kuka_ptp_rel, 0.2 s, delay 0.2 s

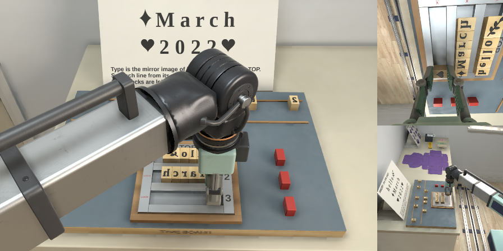R joints -41 90 117 117 0 -90 40, 575 454 70, 0 0 -100, -1 100 0, 27. Torso joints 606. Camera 551 103 584, -3 70 -72, 100 4 -1

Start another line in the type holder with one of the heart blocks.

PTP_REL {A1 0.05, A2 -0.33, A3 0.3, A4 0.3, A5 0.00, A6 0.34, A7 -0.05}
GRIP(18.1)
